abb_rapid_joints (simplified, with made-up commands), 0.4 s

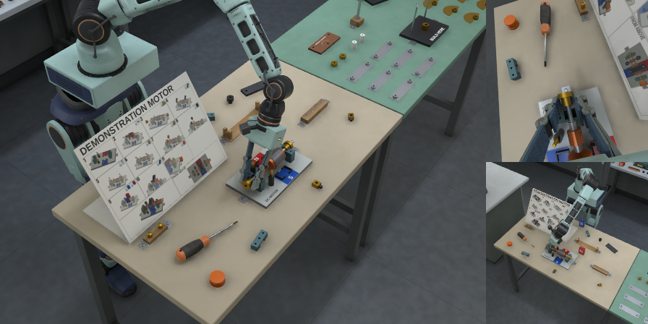R joints -38 62 -35 86 10 46 100, 570 28 59, -1 -42 -91, -100 1 0, 29. Torso joints 411. Base. Camera 1276 -914 1301, -43 56 -71, 79 61 0
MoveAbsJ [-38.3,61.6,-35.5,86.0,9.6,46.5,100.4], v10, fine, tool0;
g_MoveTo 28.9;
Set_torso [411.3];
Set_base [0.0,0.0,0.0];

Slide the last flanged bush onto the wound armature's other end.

MoveAbsJ [-38.6,61.6,-35.5,85.8,9.6,46.8,100.6], v10, fine, tool0;
g_MoveTo 0.0;
